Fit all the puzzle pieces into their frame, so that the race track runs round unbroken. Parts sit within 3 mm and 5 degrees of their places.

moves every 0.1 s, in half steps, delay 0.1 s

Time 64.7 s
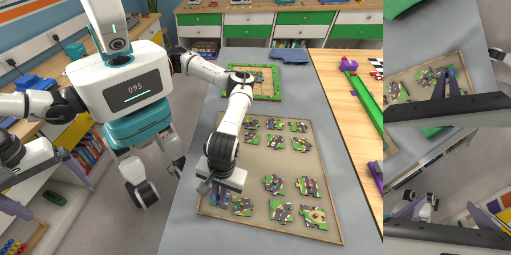C545 R407611305500600500419500441128e337546331 L509653319500600500410500544010e533595390

L500486500
L500472502
L505464511500494500500
L511464524500488500500
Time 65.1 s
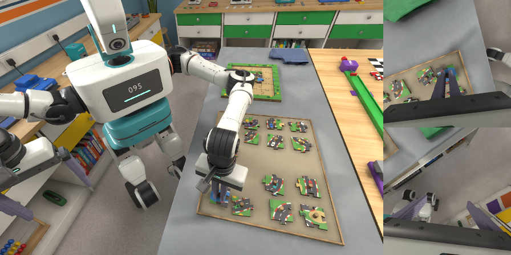C545 R407611304500600500419500441128e337546331 L509649320500600500410500543010e533593390

L522470543500478500500
L534478565500466500500
L545484587502454500500
L551490602502446502500e560486597
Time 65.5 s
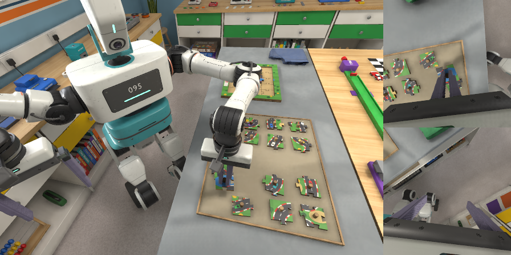C545 R407611304500600500419500441128e337546331 L514643329500600499404501528010e540591399

L554498608502442502500e556482610
L554500610502442500500
L554502610502442500500
L554500608502442500500
